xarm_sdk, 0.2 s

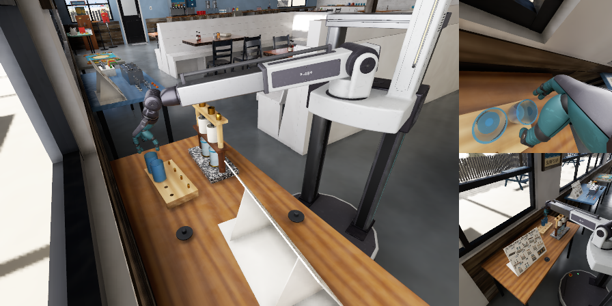R 683 -554 149, -11 17 -98, 50 -84 -20, 72, tips 15 4 122, 24 91 123, 6 91 123, -9 32 78, -19 32 70. Base. Camera 1076 343 683, -59 -60 -53, -69 72 -4
arm.set_servo_cartesian([683.2, -554.0, 149.4, -168.3, 0.3, 30.5])
arm.set_gripper_position(654)
arm.move_thumb(15.1, 4.1, 122.1)
arm.move_index(24.1, 90.9, 122.6)
arm.move_middle(6.4, 90.7, 122.7)
arm.move_ring(-8.6, 31.8, 78.0)
arm.move_little(-18.5, 32.3, 70.2)
base.move(0.0, 0.0, 0.0)

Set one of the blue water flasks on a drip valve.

arm.set_servo_cartesian([682.6, -554.6, 146.2, -168.3, 0.3, 30.4])
arm.set_gripper_position(657)
arm.move_thumb(15.1, 4.3, 122.0)
arm.move_index(24.0, 90.9, 122.9)
arm.move_middle(6.3, 90.9, 122.7)
arm.move_ring(-8.6, 31.7, 77.7)
arm.move_little(-18.3, 32.5, 70.5)
base.move(0.3, 0.1, 0.0)
